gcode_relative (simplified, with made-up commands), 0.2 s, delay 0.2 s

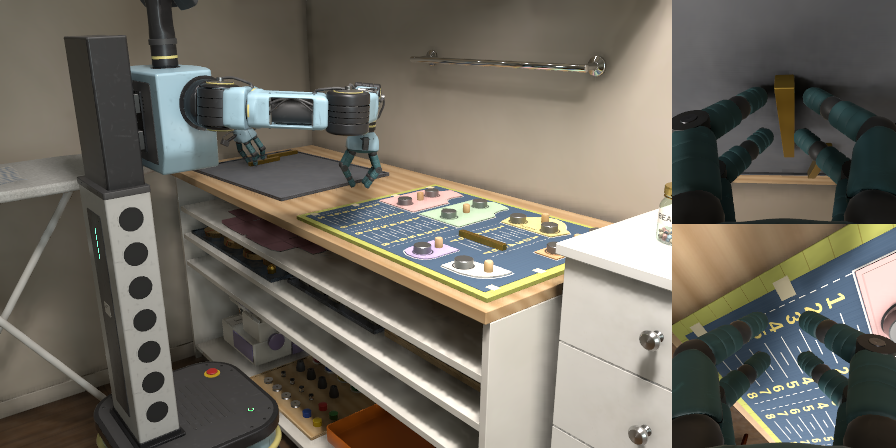R 468 -198 83, -10 6 -99, 87 -47 -12, 22, tips 18 -19 131, 19 19 131, -19 19 131, -19 -19 131. L 528 476 29, 39 2 -92, -6 100 0, 26, tips 19 22 130, 19 -20 131, -19 -16 130, -19 16 129. Base. Camera -543 -1533 506, 54 78 -31, 81 -58 -4

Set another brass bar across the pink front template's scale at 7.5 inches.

T1 G91 G1 X0.3 Y-2.8 Z0.0
T2 G91 G1 X-0.1 Y0.4 Z3.4 A0.0 B0.0 C0.0 S26.3
T2 M100 (ring) 0.0 0.9 0.5
